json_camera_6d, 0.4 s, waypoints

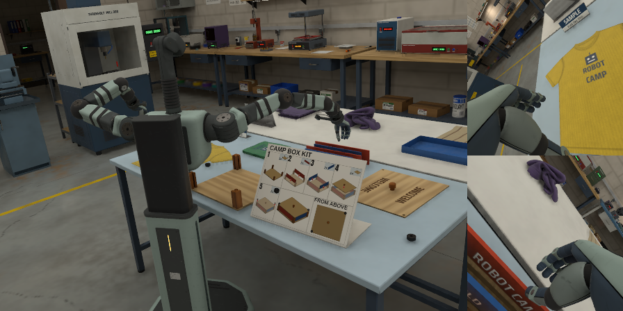R 535 -88 2104, 10 93 35, 70 -31 65, 24, tips 12 21 105, 18 58 105, 3 58 105, -10 58 102. L -473 -173 2227, 10 94 33, -24 35 -91, 81, tips 13 10 103, 18 -89 104, 3 -89 105, -11 -90 102. Base. Camera 1613, -10 -93 -34
{"right": {"position": [0.535, -0.088, 2.104], "rotation": [-0.712, -0.179, 0.679, 0.695, -0.313, 0.647], "gripper": 0.024, "thumb": [0.012, 0.021, 0.105], "index": [0.018, 0.058, 0.105], "middle": [0.003, 0.058, 0.105], "ring": [-0.010, 0.058, 0.102]}, "left": {"position": [-0.473, -0.173, 2.227], "rotation": [0.966, -0.006, -0.258, -0.240, 0.347, -0.907], "gripper": 0.081, "thumb": [0.013, 0.010, 0.103], "index": [0.018, -0.089, 0.104], "middle": [0.003, -0.089, 0.105], "ring": [-0.011, -0.090, 0.102]}, "base": [0.000, 0.000, 0.000]}

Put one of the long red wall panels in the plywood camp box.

{"right": {"position": [0.540, -0.039, 2.120], "rotation": [-0.712, -0.177, 0.679, 0.694, -0.322, 0.644], "gripper": 0.025, "thumb": [0.012, 0.021, 0.105], "index": [0.018, 0.058, 0.105], "middle": [0.003, 0.058, 0.106], "ring": [-0.010, 0.059, 0.102]}, "left": {"position": [-0.473, -0.173, 2.227], "rotation": [0.966, -0.007, -0.258, -0.240, 0.346, -0.907], "gripper": 0.081, "thumb": [0.013, 0.010, 0.103], "index": [0.018, -0.089, 0.104], "middle": [0.003, -0.089, 0.105], "ring": [-0.011, -0.090, 0.102]}, "base": [0.000, 0.000, 0.000]}
